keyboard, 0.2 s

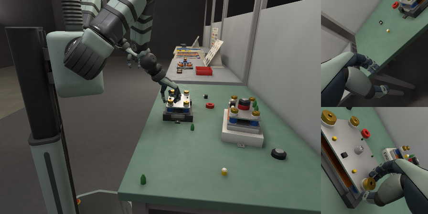R 44 307 856, 0 100 -1, 99 1 12, 34, tips 12 16 104, 20 62 105, 5 62 105, -8 34 51. L -164 232 1283, 1 100 0, -100 1 -3, 37, tips 12 -15 105, 20 -64 105, 5 -64 105, -8 -34 55. Base. Camera 1248, 0 37 93, 100 -1 0

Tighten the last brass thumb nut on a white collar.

R> r1 w1 q19 x1 thumb 0 1 0 ring 0 0 2 L> d1
